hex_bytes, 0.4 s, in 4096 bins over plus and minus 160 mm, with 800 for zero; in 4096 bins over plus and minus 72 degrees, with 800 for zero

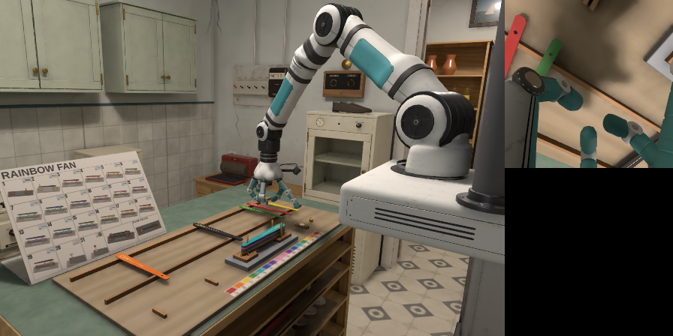R 63 385 1192, 1 100 1, -83 1 -55, 30, tips 0 -23 133, 113 -37 129, 14 18 132, -14 18 132, -112 -36 129. Base. Camera 480, 0 21 98, 100 -2 0

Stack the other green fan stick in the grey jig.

58A5BEA6F7E27FF5F0CF1800800800800800800800800800800800800800800800800800800
